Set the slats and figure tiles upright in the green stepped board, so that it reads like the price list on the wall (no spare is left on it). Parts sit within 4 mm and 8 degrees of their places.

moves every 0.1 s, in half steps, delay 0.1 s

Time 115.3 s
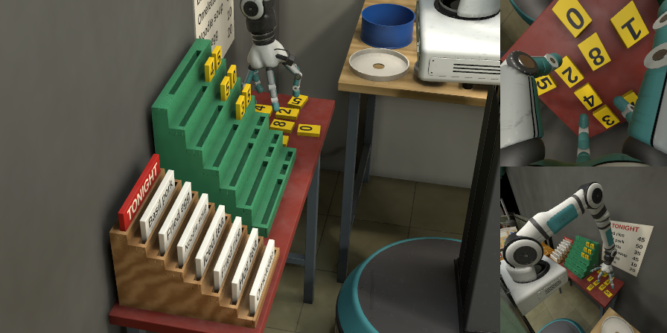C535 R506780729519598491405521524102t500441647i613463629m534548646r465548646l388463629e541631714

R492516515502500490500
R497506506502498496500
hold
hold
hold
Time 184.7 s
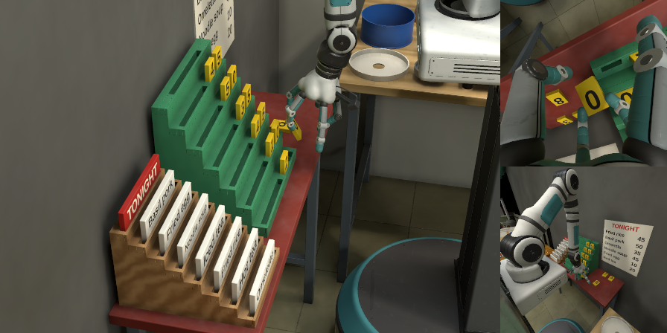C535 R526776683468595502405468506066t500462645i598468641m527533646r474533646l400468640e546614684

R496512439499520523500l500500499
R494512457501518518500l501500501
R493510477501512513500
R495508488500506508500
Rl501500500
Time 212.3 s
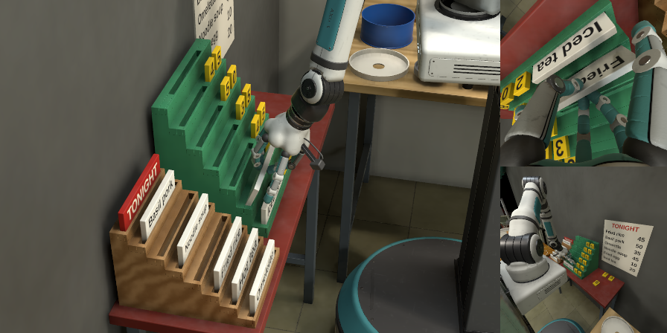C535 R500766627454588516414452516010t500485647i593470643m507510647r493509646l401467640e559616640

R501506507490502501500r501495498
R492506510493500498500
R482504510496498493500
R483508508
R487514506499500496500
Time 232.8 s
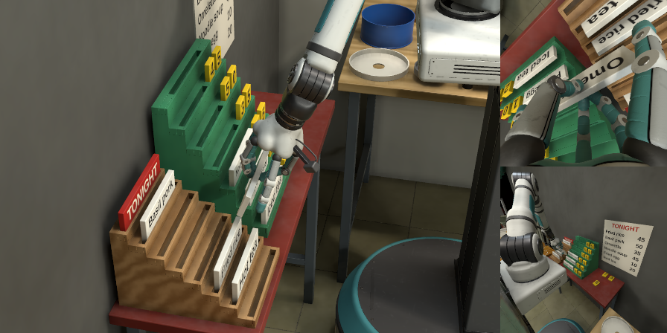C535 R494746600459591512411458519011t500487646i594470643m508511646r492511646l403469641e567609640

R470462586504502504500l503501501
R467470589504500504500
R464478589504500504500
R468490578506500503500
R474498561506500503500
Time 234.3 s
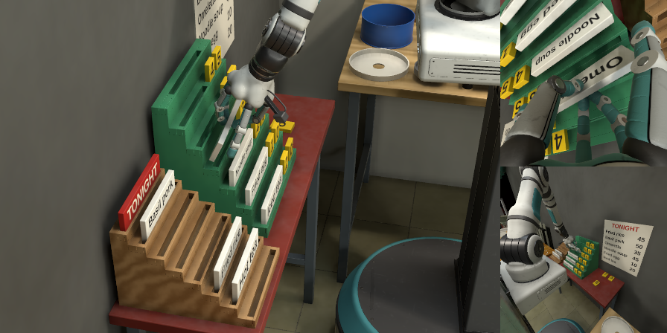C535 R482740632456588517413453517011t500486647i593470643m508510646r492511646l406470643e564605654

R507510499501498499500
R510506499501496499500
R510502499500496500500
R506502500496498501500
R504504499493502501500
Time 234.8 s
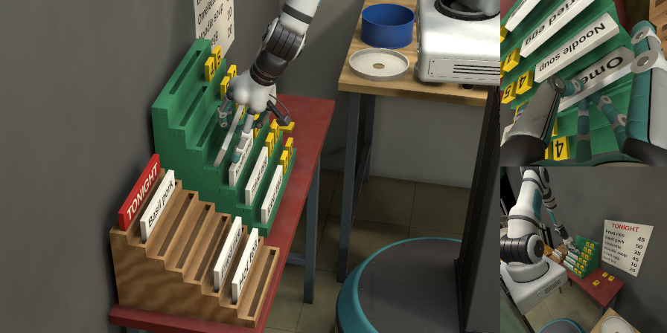C535 R483743631458589516412455516011t500486647i593470643m508511646r492510646l406470643e563605653

R503504500491504502500
R504506504491504502500
R503506506490502501500
R501504507492500500500
R491504508494500497500
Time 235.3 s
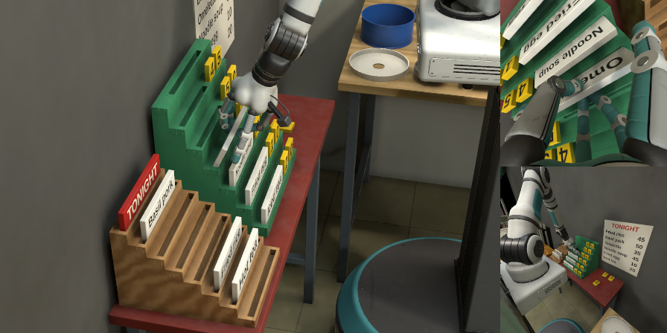C535 R484745632457590511413456521011t500486647i593470643m508510646r492510646l406470643e562605654

R482504510496500493500
R481510509
R487514506499500496500
R493510504
hold
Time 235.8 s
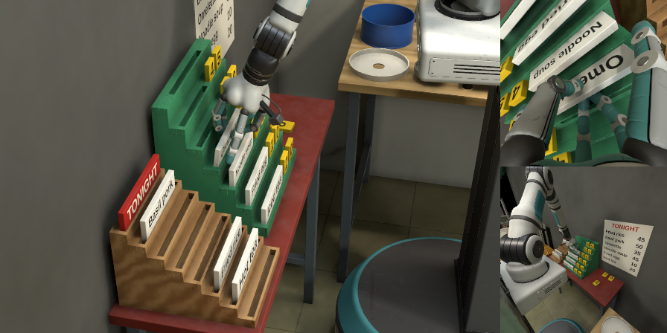C535 R480747633461592508411460522011t500486646i593470643m509511647r492511647l406470643e559608655

hold
R504496502t500505497m500496498r500496498
R504494502t500502499m500499499r500499499
R506486500t500499500m500501500r499500500
R507478499
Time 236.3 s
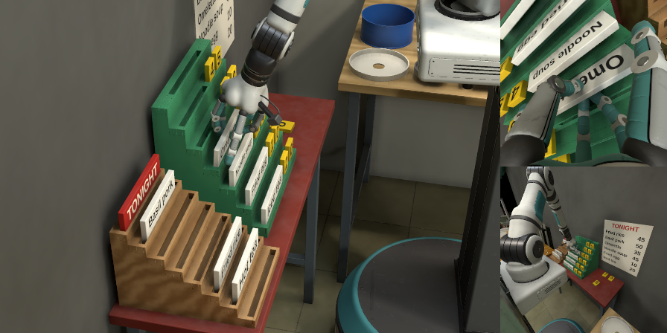C535 R480747633461592508411461522013t500486646i593470643m509512647r492512647l406470643e559608656

R507470496t500499500m501500500r499500500
R505466487501500499500t500499500m501500500r499501500
R493466466t500497500i505499497m502502500r498503500l495498498
R483472443501500499500t500493500i512496492m504505500r497505500l488496493
R475480425504502499500t500490500i513496491m505508500r495507500l486495490
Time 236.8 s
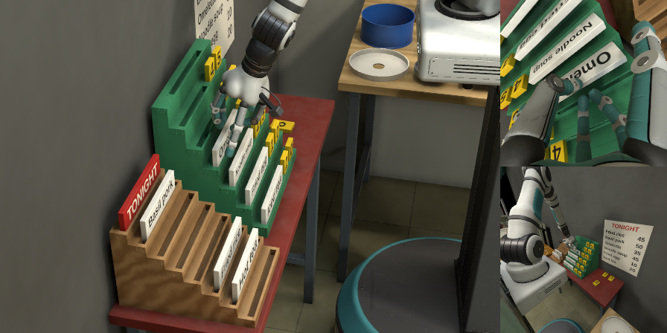C535 R479739627462592508411461522018t500483647i595469642m510513647r490514647l403469641e562605654

R470486419i512496491m505507500r496507500l489496491
R465488416i509497493r497505500l492497493
R462490416500500500500i507498494l494498495
R459494416
R456496419500498500500
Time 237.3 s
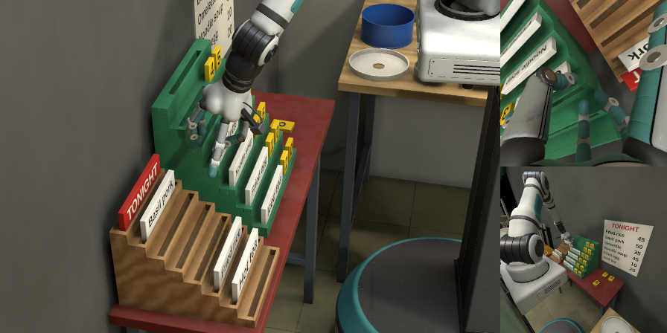C535 R471737607463592511411461522035t500474647i611464631m515521647r485521647l390464631e559613645

R456500421i502499498
R453504424i502499498
R451508425497500500500
R453512427i503499497
R459516440
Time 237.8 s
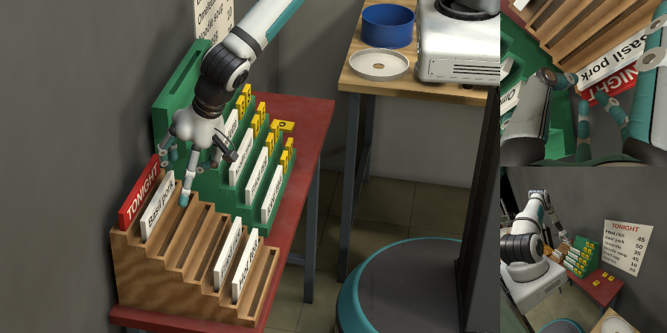C535 R458738585464593511410462522036t500474647i610464632m515521647r485521647l387463629e552631634

R470516455497498503500
R481510474i503499497
R491506487497500500500i503499497
R497502497
hold
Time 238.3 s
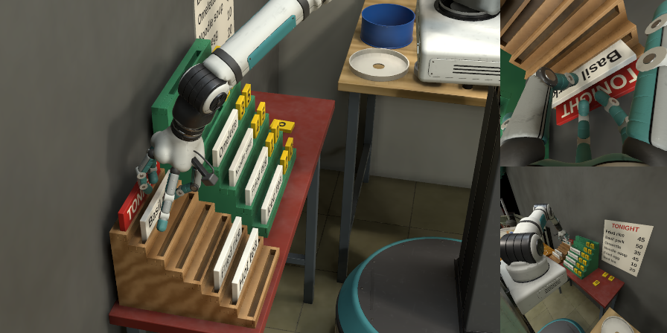C535 R450742574464593509410463522036t500474647i611464631m515521647r485521647l388463629e547648629

hold
R497506503t500502500i502499498m498498500r501498500
R494516503t500505500m496495500r503495500
R493522504500498503500
R496516504t500505500m496495500r503495500
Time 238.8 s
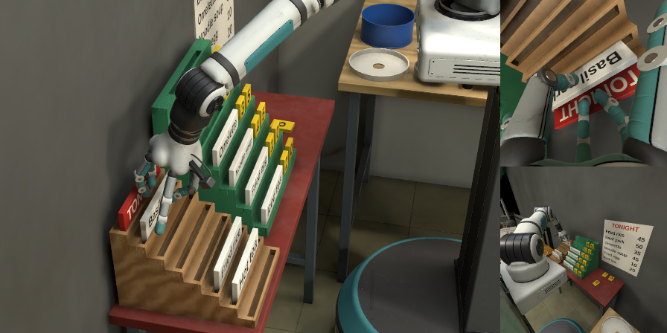C535 R449744574464593509410463522032t500476647i612464630m514520647r486520647l388463629e546651629

R498508504t500505500m496495499r504495499
R500504503t500505500m496495500r504495500
Rt500505500m497495500r504495500
R503496503t500505500m497495500r503496500
Rt500501500m496495500r504495500
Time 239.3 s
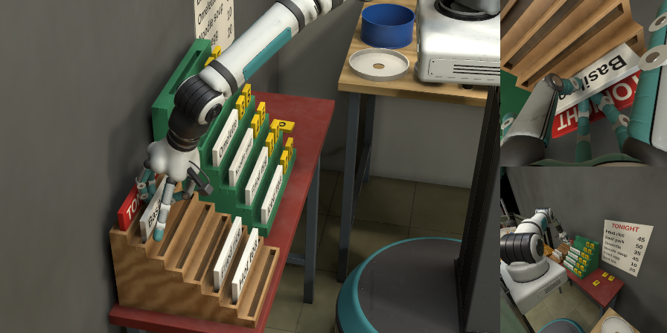C535 R447748574463592509410462521016t500484647i612463630m509513647r491513647l388463629e546654629

Rt500503498m498497498r502497498
R503492503t500506496i498501502m497495496r503496496l504501503
R504488502t500508495i495502505l506502505
R506480500t500508496i493502506r502496497l506502505
R508474500t500507497i493502506r502495498l506502505
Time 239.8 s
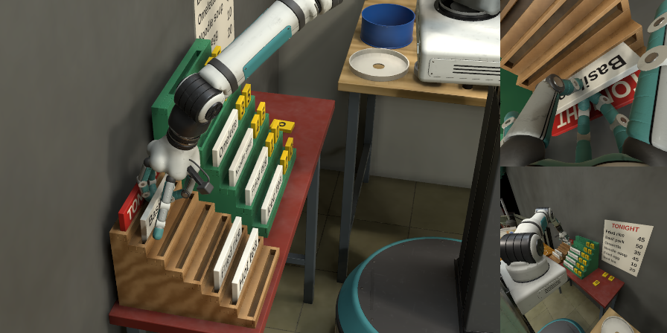C535 R447746574463592509410462521011t500485646i611464631m507510647r493511646l391464632e546652629

R510466502i495502504m498495498l506502505
R514460504i496502503l506502504
R529452520503502500500l506502504
R545444540504502502500i497501502l506502504
R554446559506502503500i496501503l506502504
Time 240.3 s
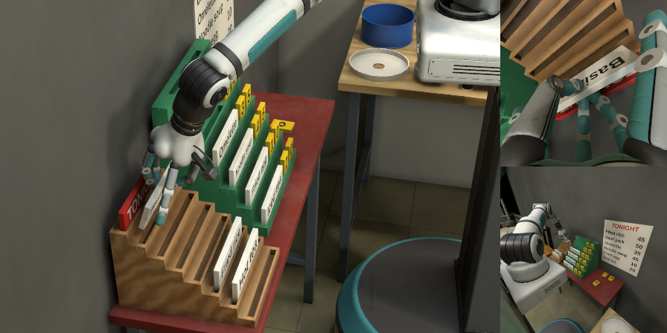C535 R451738576463592510410461522010t500486646i602467638m507510647r493510646l399467638e549643630

R557454572506502503500
R550466579506502503500i497501502l504501502
R543474583504502502500i499500500
R535484587504500502500
R532490592504500502500i499500500r501496498
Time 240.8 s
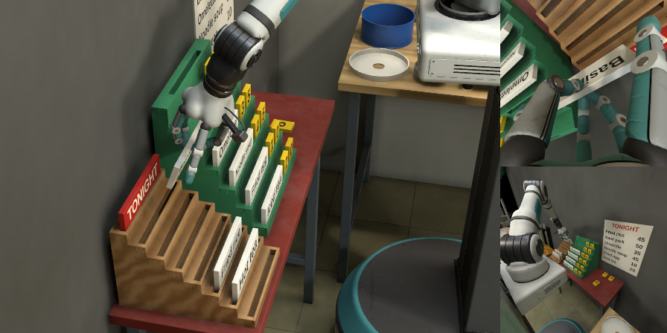C535 R464727594460591514412458521010t500486646i598468641m507510647r493510646l406469643e558617640

R529494595506500503500i497501502
R528494596
R525494593503498503500i496501502
R522496590504498504500i498500501
R517502579
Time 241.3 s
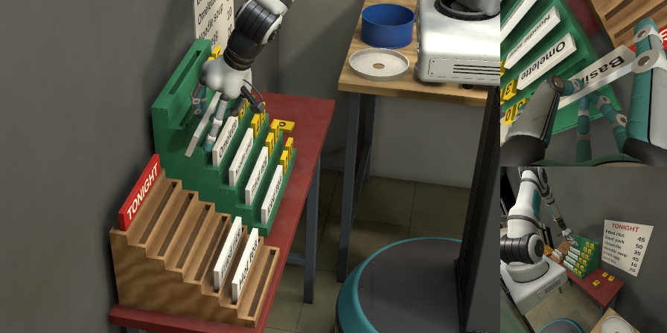C535 R471726619457589516413455519010t500486646i595469642m507510647r493510646l407469643e564605652

R511506560504500502500i499500500
R504506540
R500506524501500501500
R501502513501500501500
R504500504
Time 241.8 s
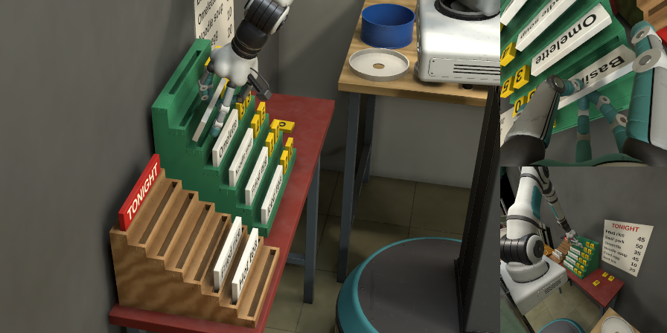C535 R473728634455588518414452517010t500486646i593469643m507510647r493510646l407469643e566602657

hold
hold
R503496500503502494500
R504496499505504490500m499495497
R504500499
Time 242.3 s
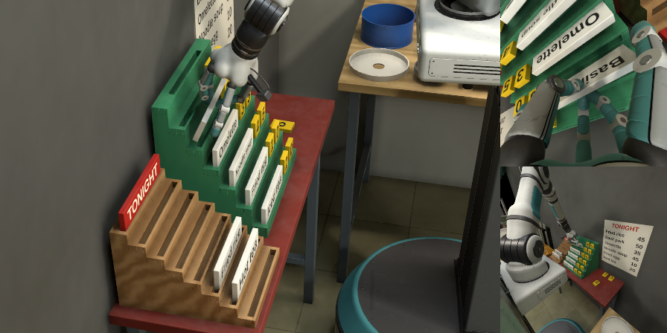C535 R473728634457588519413453517010t500486646i593469643m507510647r493510646l407469643e565602657

R504506499501500499500
R506508500501498499500
R506508500503498500500
R507504499503498500500
R510502499500496500500
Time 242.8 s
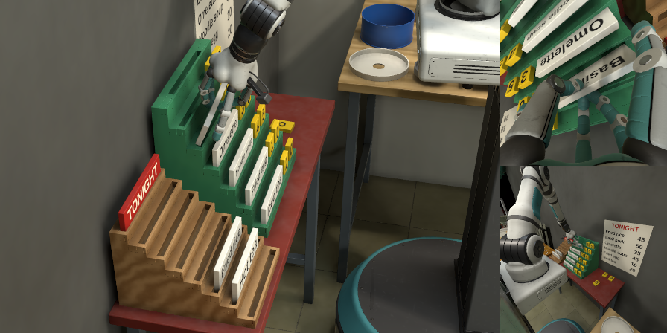C535 R474730633459589522412456516010t500486646i593469643m507510646r493510646l407469643e564603656

R507502499496498501500
R503504500493502501500
R503506503491504502500
R504506504490504501500
R504504504490502501500
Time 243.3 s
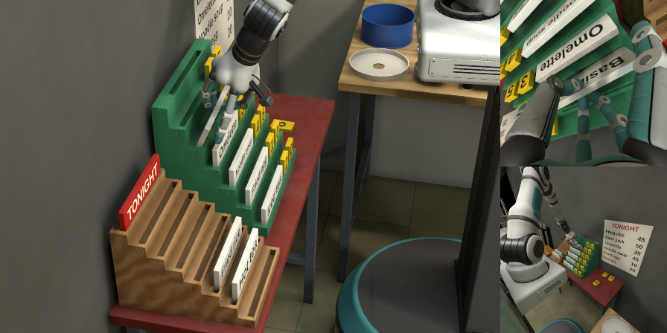C535 R475732633459589519412456517010t500486647i593469643m507510646r493510646l407469643e564603656

R501504507490500501500
R490504509493500498500
R480504510496500493500
R481508509t500507497m500495499r500496499
R487514506499498496500
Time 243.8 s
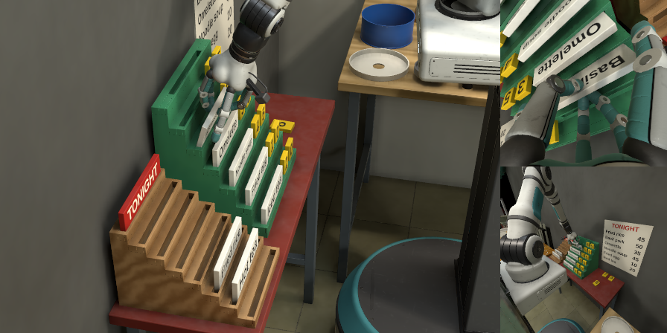C535 R473733634461591513411459521010t500486646i593469643m507510646r493510646l407469643e562604658

R493508504
hold
R503500503500500500500
hold
Rm499493496r501494497
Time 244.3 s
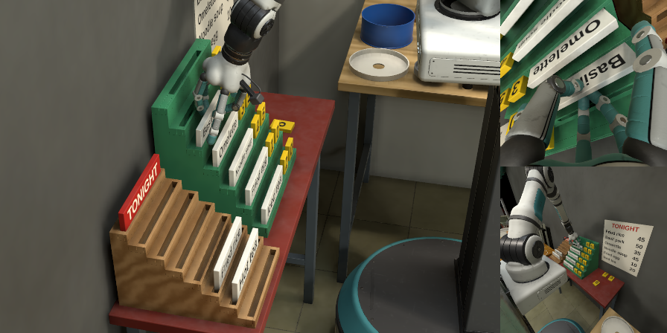C535 R471735635463592512410461521011t500487646i593469643m508511648r492511648l407469643e560605658

Rt500504498m499495498r501495498
R504498502t500501499m500498499r500498499
R504494502t500499500m500501500r499500500
R507488502r499501500
R507480499m501501500
R509468492t500499500r499501500
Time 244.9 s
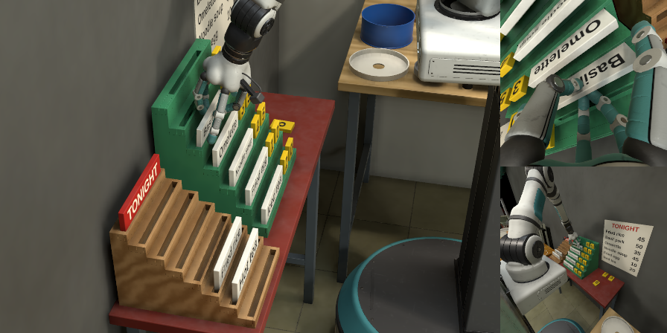C535 R471734635463592512410461521014t500485647i593469643m508512648r491512648l407469643e561605658

R514464479t500497500m502502500r498503500
R522476450t500493500i510497494m505506499r496505499l491497494
R529496422t500491500i513496492m506507499r495507499l488496492
R527516411499500499500t500491500i513496491m506507499r495507499l488496492
R524532411t500495500i511497492l491497494
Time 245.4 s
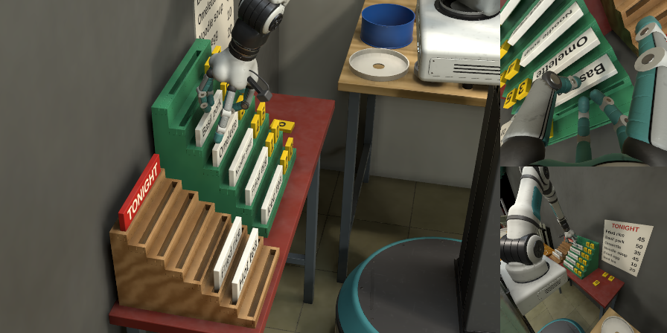C535 R475729624463592512410461521025t500479647i600467639m511516647r488516647l400467639e565603655

R519544410499500499500i508498493l493498495
R517550409499500499500l494498495
R516554407i503499497
R514556409497498500500l497499497
R514558412
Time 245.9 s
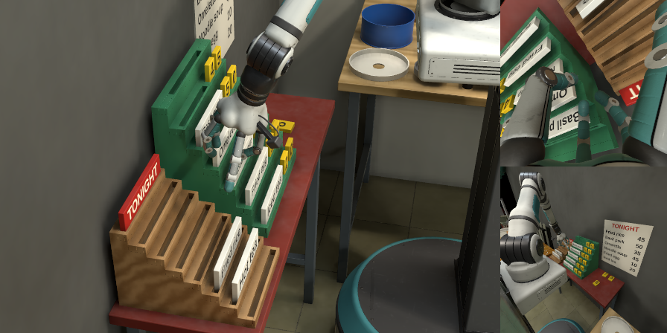C535 R480741599464593512410462521036t500474647i611464630m515521647r485521646l389464631e561614640

R514558412497498500500
R514558412497500500500
R513558416496500501500
R511556428
R508548447
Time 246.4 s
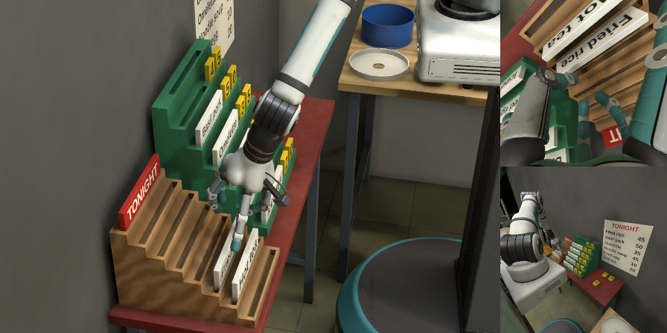C535 R483758574464593510410463522036t500474647i613463629m515521647r485521646l387463629e559633625

R504534469
R501518486
R500506497497500503500
hold
hold
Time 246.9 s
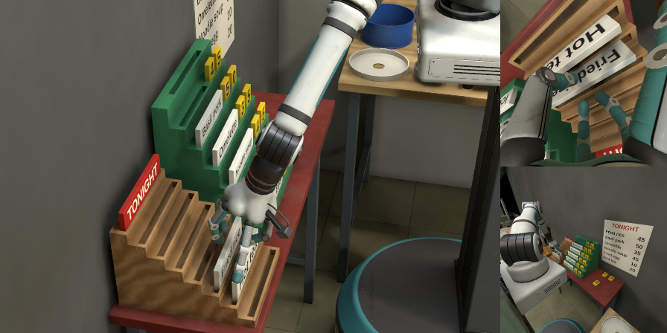C535 R484766566464593509410463522036t500474647i613463629m515521647r485521646l387463629e558643620

hold
R497508500t500502500m499499500r501499500
R493518501t500505500m497496500r503496500
R493520504501498499500
R496516504t500505500m497496500r503496500
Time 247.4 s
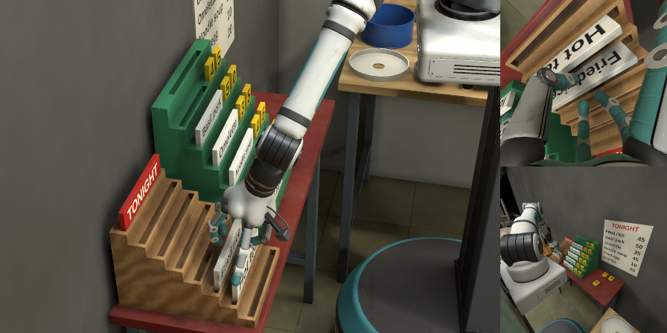C535 R483768566463593509410462522033t500476647i613463629m515520647r486520647l387463629e558645620

R499508501t500505500m497496500r503496500
R499504501t500505500m497496500r503496500
Rt500505500m497496500r503496500
Rt500505500m497496500r503496500
Rt500505500m497496500r503496500
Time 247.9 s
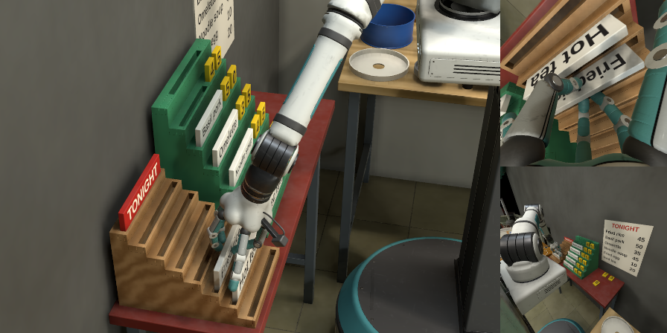C535 R481771566464593509410463521017t500484647i613463629m510514647r490514647l387463629e557648619

R504494502t500500499m496495500r503495500
R504492502t500503498m498497498r501498498l500500501
R504488502t500506496i496501503m497496496r502496496l504501504
R504482502t500508496i494502505m499497497r501497497l506502505
R506474500i494502505l507503507
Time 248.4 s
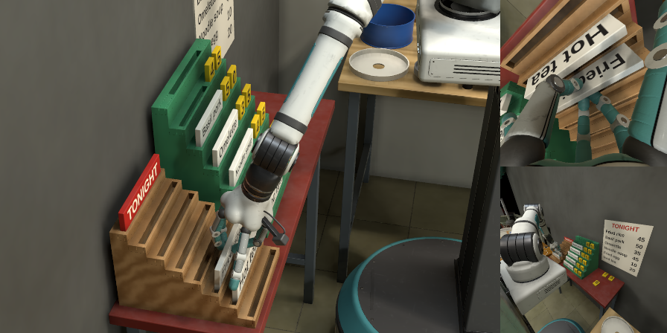C535 R482770566464593509410463521012t500485647i612464629m507511647r492511646l387463629e557647619

R510464499t500506497i494502505m499496498l506502505
R511456503i494502505
R509438525t500505498i494502504l503501502
R503420548503502500500i494502504l503501502
R495412569504502502500i494502504l503501502
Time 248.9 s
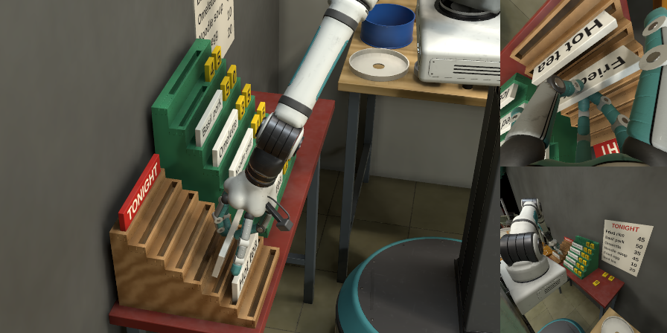C535 R484760568464593509410463521011t500487646i603467637m508511646r492511646l397466637e559637622

R490416579504500502500l504501502
R489420583504500502500i496501503r501496499l504501502
R487422582504502502500i495502503m500496498l504501502
R487426582504502502500l505502503
R486428580504500502500
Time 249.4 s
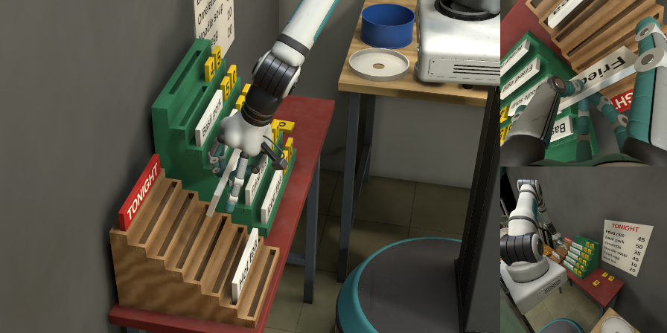C535 R481739588462592512410461520011t500487646i596469641m508511646r492511646l402468641e563617635

R484430584504500504500
R480432588504502504500
R477440588504502504500
R474450588504500504500
R469462590504500504500
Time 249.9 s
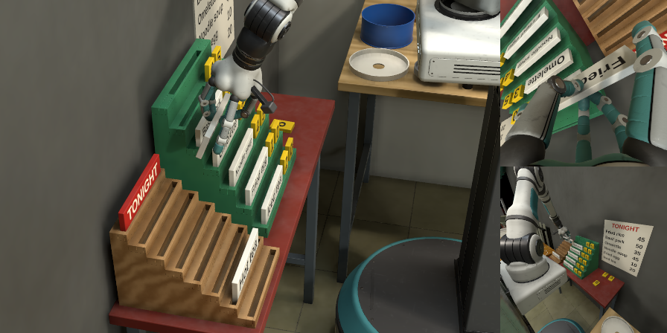C535 R475721611459590514412457520011t500487647i594470643m508511646r492511646l406470643e568603650

R464470592504500504500
R465484580504500504500
R471498567506500503500
R479506546
R489506526503500503500
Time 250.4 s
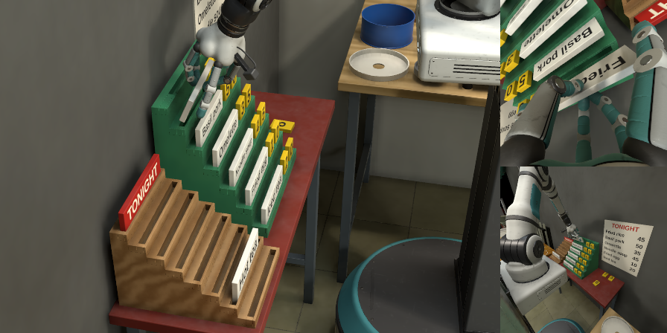C535 R466715632456588517413454517011t500487647i594470643m508511646r492511646l406470643e567600659

R497502511
hold
R503498503500500500500t500506497m500496499r500496498
hold
hold
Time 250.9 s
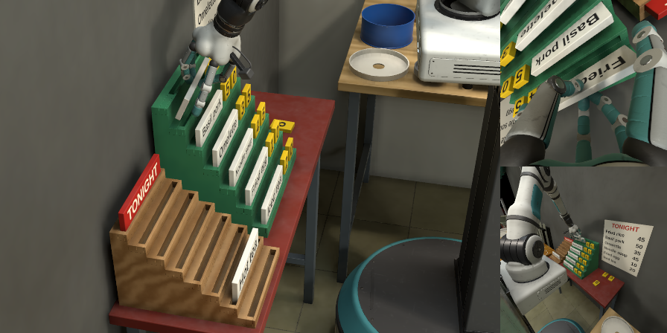C535 R464717636455588518414453517011t500487647i594470643m508511646r492511646l406470643e566600660

R503498500503504494500
R506500500508506490500
R506504500506504492500
R506508500
R506508500
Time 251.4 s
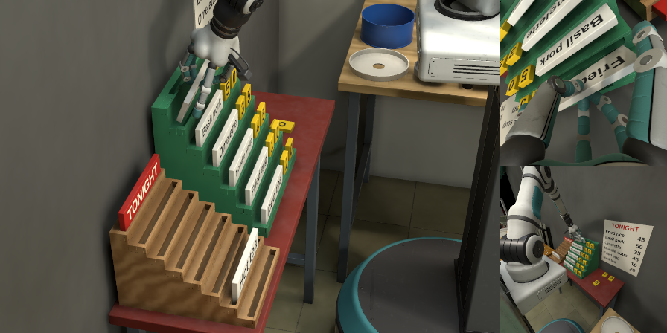C535 R465717636461589523412456518011t500487647i594470643m508511646r492511646l406470643e564602659

R506506500503498500500
R507504499503496500500
R510504499500496500500
R509504498496498501500
R504504499494502503500
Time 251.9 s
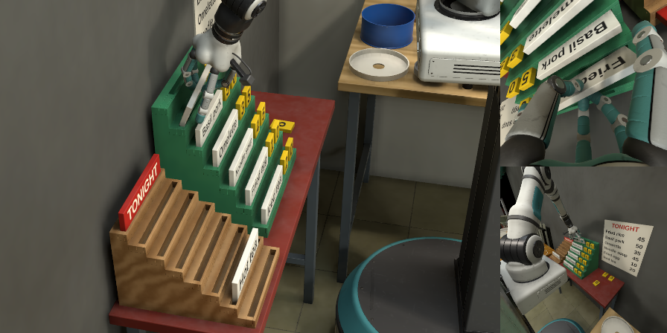C535 R466720635461589523411457515011t500487647i594470643m508511646r492511646l406470643e564603658

R501504501491504502500
R503504503489504502500
R504504504490502501500m502496499
R501506507493502501500
R491506508494500497500
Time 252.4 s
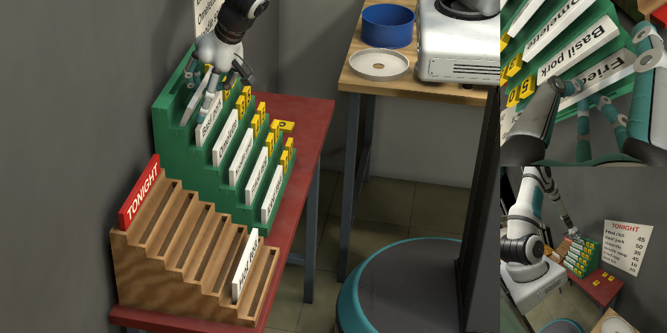C535 R466721635460590517412457521011t500487647i594470643m508511646r492511646l406470643e564602660

R482506510495498494500
R481508509496498493500
R487514506
R493510504500500497500
Rm499496498
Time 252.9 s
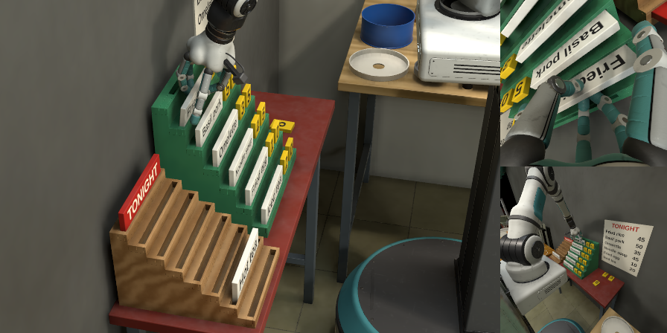C535 R463724637464592514410461522012t500487646i594470643m509511647r492512646l406470643e560604660

hold
R503498503
Rt500505497m499496498r500496498
R504496502t500502499m500499499r500499499
R504494502t500499500m501500500r500501500
R506486500m501501500
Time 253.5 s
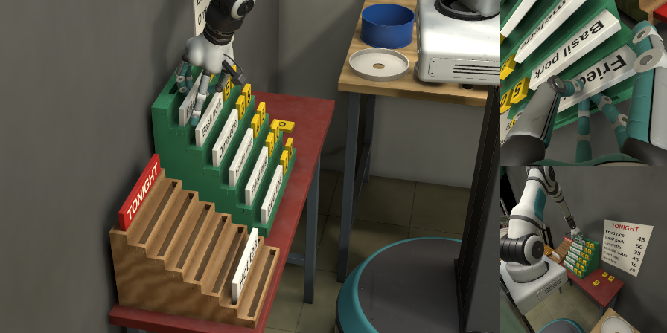C535 R463724637464592514410462522013t500487646i594470643m509512647r492512647l406470643e560605660

R506478500t500499500r499500500
R506470495t500499500m501501500r499501500
R506464483t500497500m502502500r498502500
R499468457500502497500t500493500i507498496m504505500r496505500l493498496
R493476433t500490500i513496492m505507500r494507500l487496492
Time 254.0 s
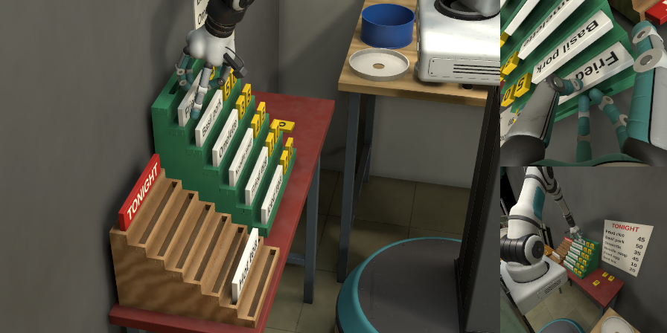C535 R463719635464592514410462522017t500484647i594470643m511514647r491514647l406470643e563602660

R487490414500500497500i515495490l487496491
R485498409499500499500t500495500i511496491l490497492
R479508408497500497500i507497494
R475516410i505498496m500501499
R470526411
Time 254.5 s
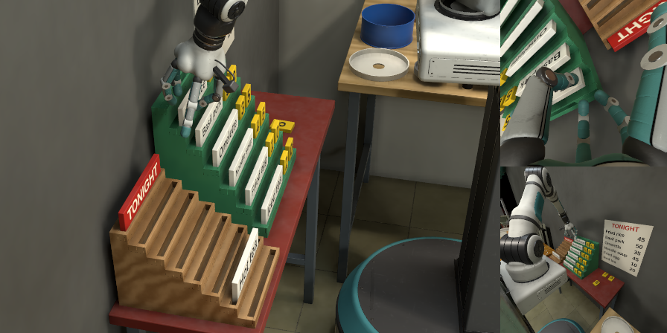C535 R459717613467593514409464523035t500474646i609465632m515520647r485521647l395466636e558611650

R466534412
R463538415496498501500
R463538417i501500499
R463536426496498504500
R465534432497496506500
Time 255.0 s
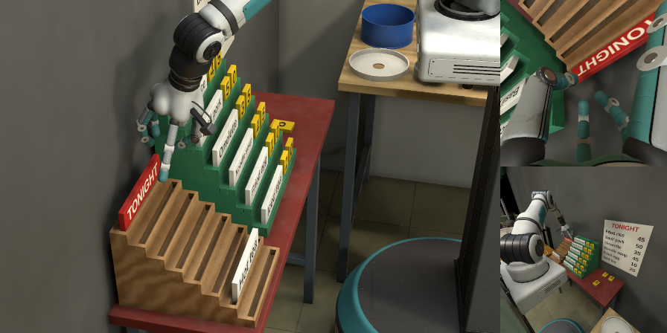C535 R448727586467594512409465523036t500474646i611464631m515521646r485521647l395466636e547639635

R470532446497496506500i502499498
R475530461496498504500
R483522475
R491514487497498503500
R499506496
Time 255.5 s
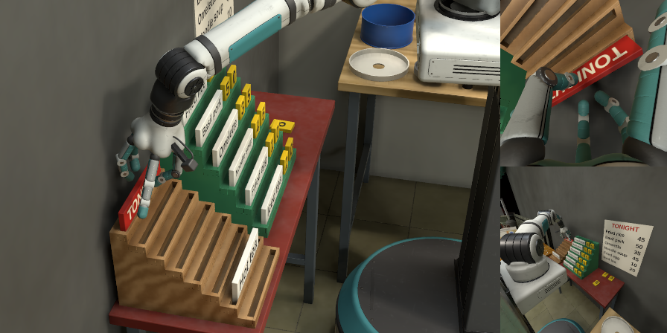C535 R441735575465593510409464522036t500474646i612463630m515521646r485521647l395466636e544659630

R501500501
hold
hold
hold
hold
R506496503
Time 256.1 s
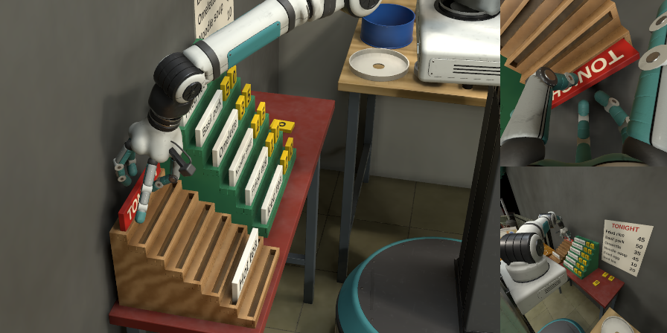C535 R440737574464593509410463521036t500474646i613463629m515521646r485521647l395466636e543662630

R507496505
hold
hold
R506498503
hold
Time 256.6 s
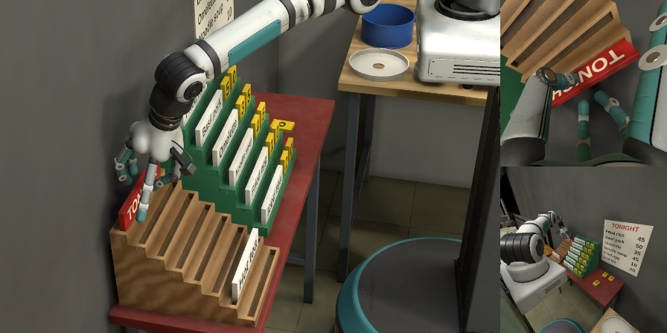C535 R441736574464593509410463521036t500474646i613463629m515521646r485521647l395466636e544661630

R503500503t500502500m499499500r502498500l492497493
R498510504t500505500m497497500r503496500
R497518506r503496500
R497518506t500505500m497497500r503496500l497499497
R498514504500502503500t500505500m498496500r503495500
